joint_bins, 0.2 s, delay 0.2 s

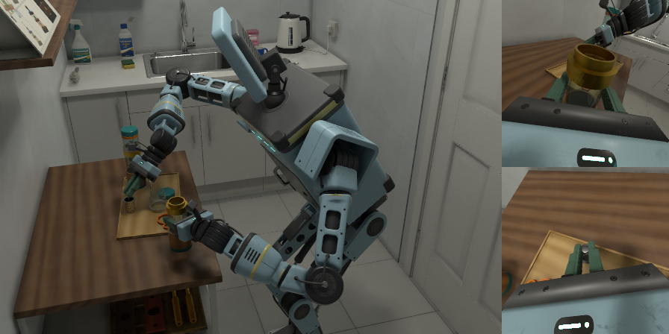R joints 137 54 -121 122 -144 47 79, 582 -212 85, 71 21 -67, 28 -96 0, 12. L joints 59 39 -40 118 -91 35 -39, 486 32 107, 29 -94 -15, -96 -29 -1, 58. Torso joints 322. Base. Camera 776 1268 939, -35 -81 -47, -91 41 -2

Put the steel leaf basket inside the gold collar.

147 125 123 132 151 124 114 19 127 128 128 127 129 128 126 109 129 128 128 128
